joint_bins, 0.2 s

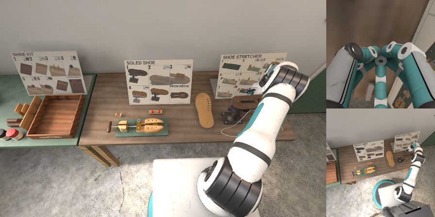R joints 38 71 57 0 52 4, 610 -422 63, 0 0 -100, 75 -66 0, 14, tips 0 -14 146, 14 -5 146, 9 13 146, -8 12 147, -14 -4 147. Torso joints 745. Base. Camera 13 182 917, 54 -1 -84, -3 -100 0

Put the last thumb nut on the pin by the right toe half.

128 113 137 128 135 128 0 128 128 128 128 128 128 128 128 128 128 128 128 128 128 128 128 128 128 128
